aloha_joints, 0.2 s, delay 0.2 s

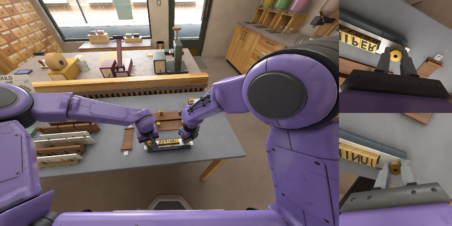R joints 147 -16 17 114 16 -35 170, 428 -99 891, 0 0 -100, 58 -81 0, 27. L joints 119 30 50 118 84 68 -105, 409 100 891, 0 0 -100, -32 95 0, 27. Torso joints 744. Base. Camera 129 -1 1457, 66 -1 -75, -1 -100 0
[2.080, 0.524, 0.876, 2.065, 1.474, 1.192, -1.828, 0.29, 2.565, -0.276, 0.299, 1.992, 0.273, -0.605, 2.976, 0.29, 0.744, 0.000, 0.000, 0.000]

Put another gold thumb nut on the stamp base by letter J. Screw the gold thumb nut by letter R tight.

[2.096, 0.513, 0.859, 2.068, 1.493, 1.170, -2.812, 0.23, 2.564, -0.279, 0.302, 1.993, 0.273, -0.602, 2.976, 0.22, 0.744, 0.000, 0.000, 0.001]
